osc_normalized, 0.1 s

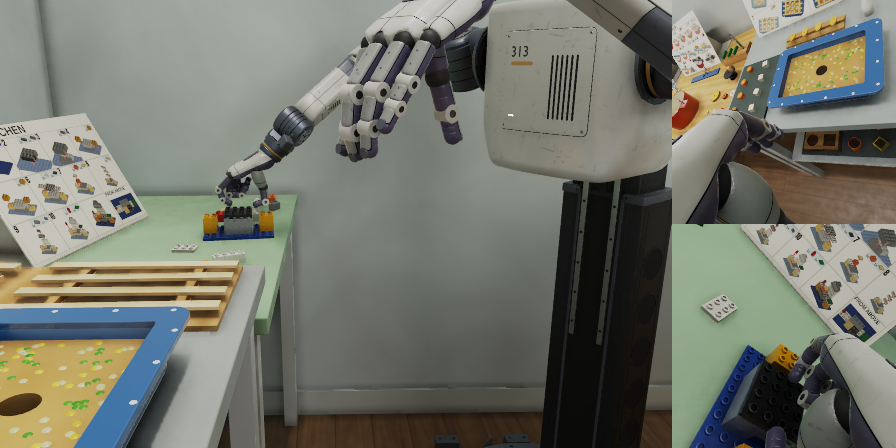R 344 -634 821, 9 -4 -99, 87 -48 10, 29, tips 16 16 107, 16 77 108, 6 43 74, -10 40 64, -21 38 57. L 592 199 1085, 0 0 -100, -100 0 0, 96, tips 15 12 123, 21 -106 124, 4 -106 125, -13 -107 122, -28 -104 102. Base. Camera 941 592 1150, -55 -79 -26, -82 58 -1

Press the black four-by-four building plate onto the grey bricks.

[0.006, -0.011, 0.000, 0.015, 0.024, 0.000, 0.60, 0.006, 0.037, -0.006, 0.006, -0.037, -0.006, 0.000, 0.000, 0.000, -0.006, 0.002, -0.006, 0.001, -0.002, -0.007, 0.000, 0.000, 0.000, 0.000, 0.000, 0.000, -1.00, 0.000, 0.000, 0.000, 0.000, 0.000, 0.000, 0.000, 0.000, 0.000, 0.000, 0.000, 0.000, 0.000, 0.000, 0.000, 0.000, 0.000, 0.000]
